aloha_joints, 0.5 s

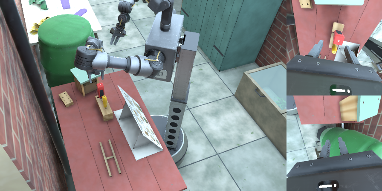R joints 91 51 -94 135 -63 -18 30, 454 -197 259, 31 37 -88, 56 67 48, 27. L joints 116 32 -118 127 -67 10 -51, 434 222 287, 0 1 -100, -80 -60 -1, 70. Torso joints 837. Base. Camera -110 1382 1576, 13 -65 -75, -97 -23 4
[2.028, 0.550, -2.054, 2.208, -1.164, 0.174, -0.897, 0.63, 1.588, 0.883, -1.643, 2.358, -1.092, -0.313, 0.529, 0.24, 0.837, 0.000, 0.000, 0.000]

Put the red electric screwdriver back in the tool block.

[2.074, 0.564, -2.047, 2.178, -1.183, 0.237, -0.939, 0.63, 1.588, 0.882, -1.643, 2.360, -1.093, -0.315, 0.531, 0.24, 0.837, 0.000, 0.000, 0.000]
